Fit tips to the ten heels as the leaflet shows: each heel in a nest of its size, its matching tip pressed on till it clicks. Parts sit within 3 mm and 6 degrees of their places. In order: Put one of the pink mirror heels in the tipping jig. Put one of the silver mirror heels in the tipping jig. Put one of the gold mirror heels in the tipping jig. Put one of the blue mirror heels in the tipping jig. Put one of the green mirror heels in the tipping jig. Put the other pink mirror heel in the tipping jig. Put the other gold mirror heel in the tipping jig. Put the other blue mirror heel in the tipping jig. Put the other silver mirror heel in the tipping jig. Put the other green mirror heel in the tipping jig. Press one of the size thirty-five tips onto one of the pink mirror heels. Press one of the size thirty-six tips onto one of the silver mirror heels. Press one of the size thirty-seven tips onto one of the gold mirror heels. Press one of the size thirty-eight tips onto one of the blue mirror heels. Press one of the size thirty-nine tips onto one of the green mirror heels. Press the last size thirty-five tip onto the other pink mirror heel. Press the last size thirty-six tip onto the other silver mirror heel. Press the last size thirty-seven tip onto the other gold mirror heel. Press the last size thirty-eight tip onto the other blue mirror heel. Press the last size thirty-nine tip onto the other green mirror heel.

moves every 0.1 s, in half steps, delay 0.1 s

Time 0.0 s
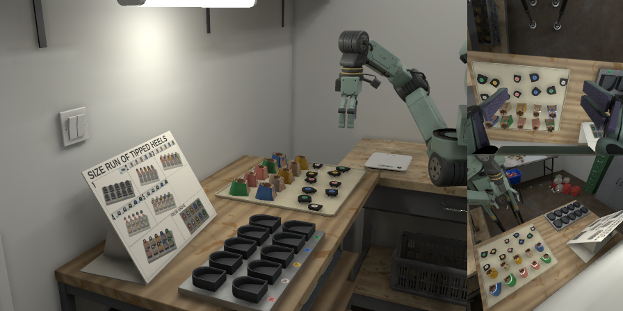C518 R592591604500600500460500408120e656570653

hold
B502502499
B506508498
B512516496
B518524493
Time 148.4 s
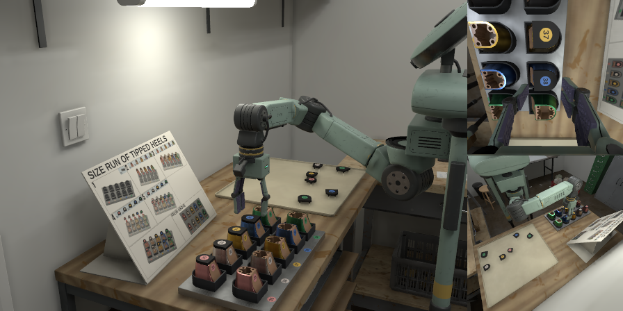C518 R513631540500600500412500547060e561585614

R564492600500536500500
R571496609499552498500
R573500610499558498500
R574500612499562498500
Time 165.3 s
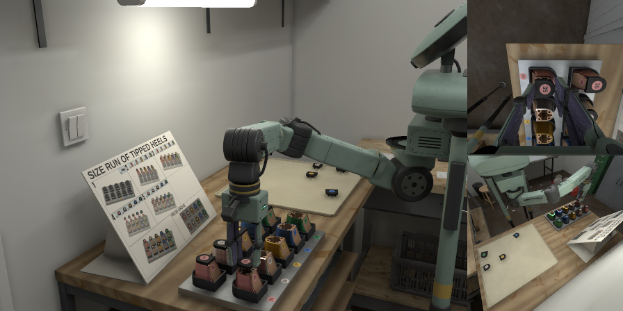C518 R505632472500600500411500546036e539588553

R500508500
R500506500
R500508500
R500516500
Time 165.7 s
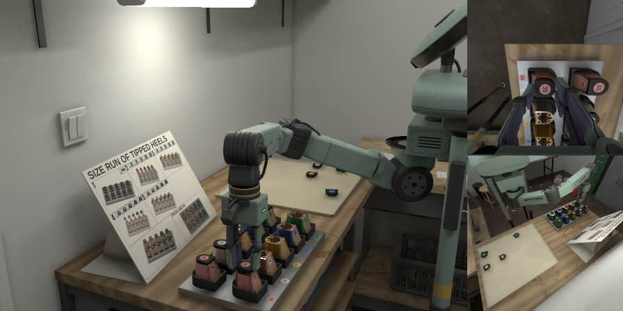C518 R505633472500600500411500546037e539589554

R500526500
R500534500501500498500
R500538500
R500538500
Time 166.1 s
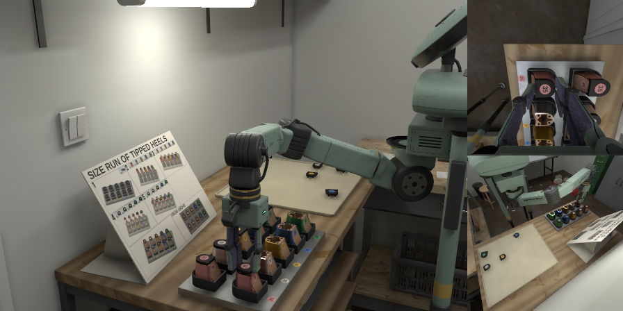C518 R505634472499600500411499546037e539589554

hold
hold
R500518500
R500506500499500498500
R500502500
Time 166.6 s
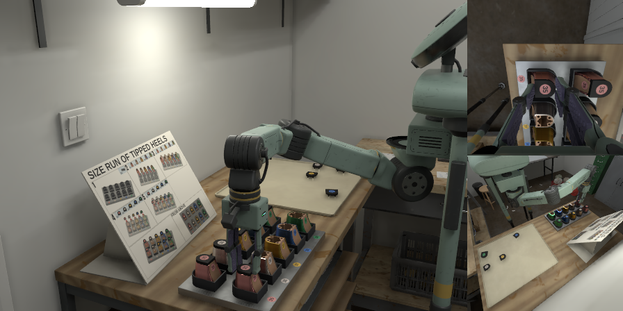C518 R505635472499600500411499546037e539590554

R500500500500500500516
hold
R500498500
hold
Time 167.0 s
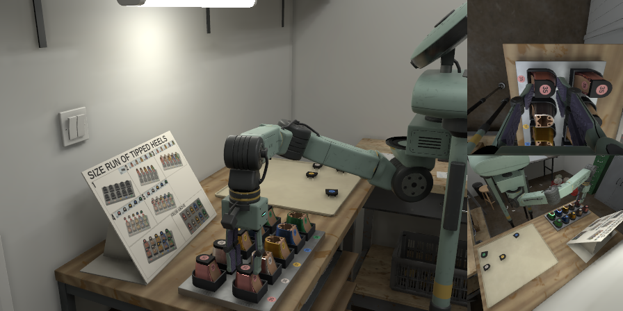C518 R505635471499600500411499546045e539589554

hold
hold
R506484513
R511468532
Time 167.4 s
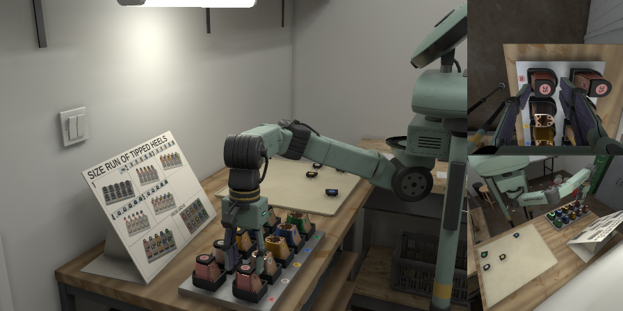C518 R505635472500600500411500546053e539589554

R523468566500506500500
R534482596499514498504e509488604
R540494617499530498500e517490624
R544498629499546498500
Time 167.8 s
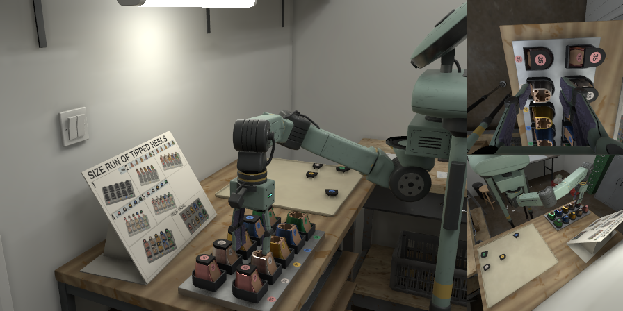C518 R511629487499600500415500552057e540586567

R545500627501562498500
R544500616501570498500e540504611
R542500615501576498500e546510608
R540500617501578498500e558502606
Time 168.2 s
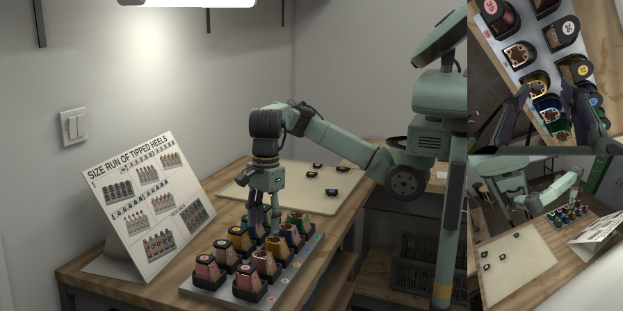C518 R520629512499600500445500583057e548583593

R540500617501580498500
R540500611501576498500
R540502611501576498500e576512590
R542500615499578498500e580526589
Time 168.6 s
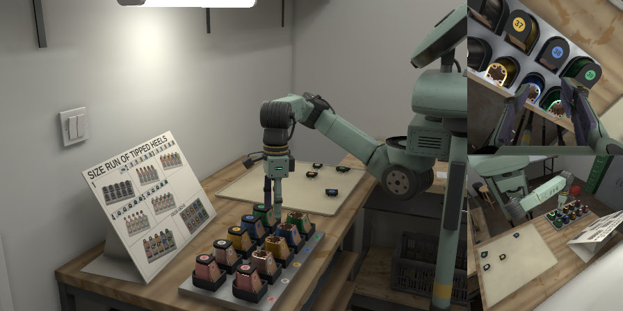C518 R528629535499600500497500600057e563582615

R540500616499578498500
R540500616501576498500
R540500616501578498500
R540500616501578498500
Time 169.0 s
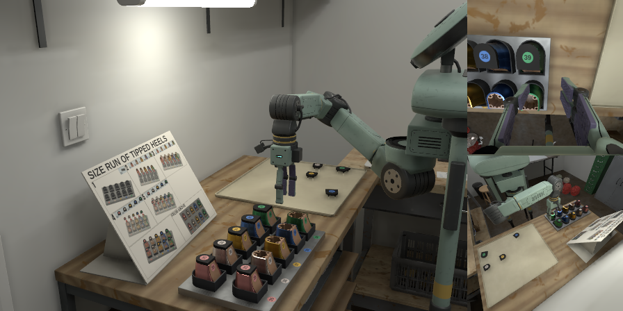C518 R536629559500600500549500587057e582585632

R542500615499578498500e625500543
R541500613502576499500e622504533
R540500616502576499500
R539500614502576499500
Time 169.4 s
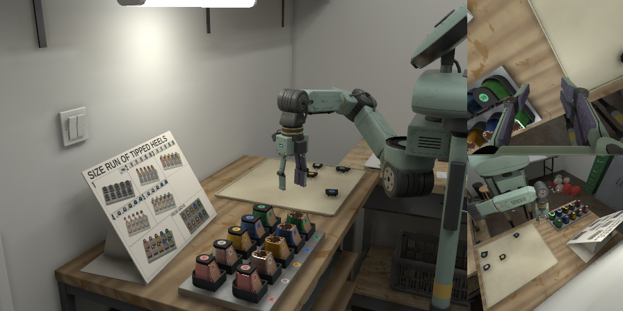C518 R545629583499600500588501548057e608585641

R539500614499576498500
R539500614499576498500
R540500616502576499500e597500489
R541500613502576499500e585498484
